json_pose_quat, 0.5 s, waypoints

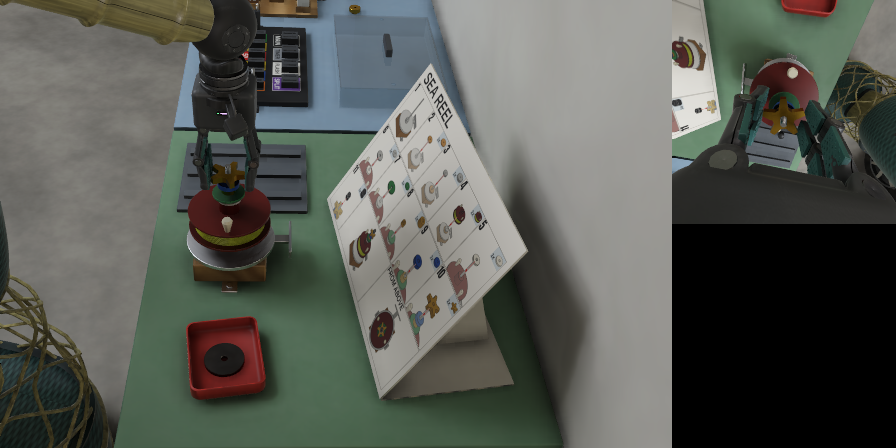R 596 74 180, 0 1 -100, -97 -25 0, 49. Camera 926 -758 881, -15 73 -67, 97 25 6
{"arm": {"position": [0.596, 0.074, 0.180], "rotation": [0.002, -0.791, 0.612, 0.003], "gripper": 0.049}}

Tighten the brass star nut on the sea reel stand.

{"arm": {"rotation": [0.002, -0.792, 0.611, 0.003], "gripper": 0.064}}
